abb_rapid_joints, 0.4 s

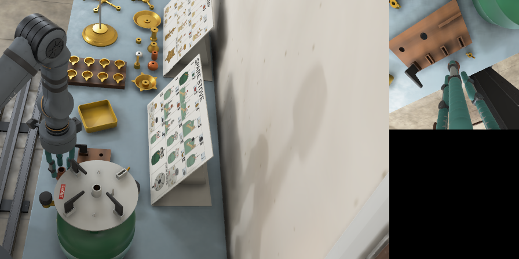R joints 24 -75 54 128 0 -3 37, 380 151 60, 0 0 -100, 26 -97 0, 36. Torso joints 832. Camera 568 -783 1391, 13 64 -76, 99 -3 15
MoveAbsJ [24.1,-74.8,53.9,128.4,0.1,-2.7,37.1], vmax, fine, tool0;
g_MoveTo 36.0;
Set_torso [831.7];

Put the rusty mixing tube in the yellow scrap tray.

MoveAbsJ [24.3,-75.1,56.7,127.2,1.5,-4.6,36.8], vmax, fine, tool0;
